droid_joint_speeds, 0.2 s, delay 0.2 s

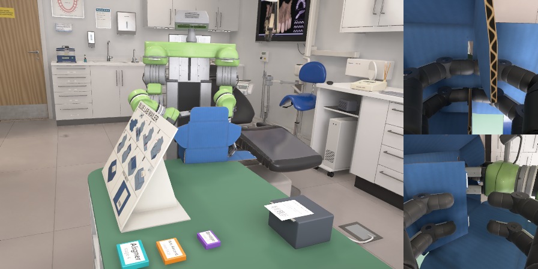R joints 5 28 58 25 121 -145 -21, 595 -35 863, -12 85 -52, -8 51 85, 34, tips 18 -25 130, 18 25 131, -18 26 130, -18 -26 130. L joints -11 13 71 31 61 -149 -10, 576 98 742, 2 0 -100, -14 99 0, 0, tips 18 8 127, 18 -3 127, -18 -7 128, -18 7 128. Torso joints 461. Base. Camera 1882 -157 1216, -96 12 -27, 11 99 3

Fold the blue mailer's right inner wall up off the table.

[0.13, -0.01, 0.00, -0.06, 0.11, -0.05, -0.05, 0.81, 0.000, 0.007, -0.003, 0.000, -0.008, 0.000, 0.000, -0.009, 0.000, 0.000, 0.008, 0.000, 0.00, 0.00, 0.00, 0.00, 0.00, 0.00, 0.00, 1.00, 0.000, 0.000, 0.000, 0.000, 0.000, 0.000, 0.000, 0.000, 0.000, 0.000, 0.000, 0.000, 0.000, 0.000, 0.000, 0.00]
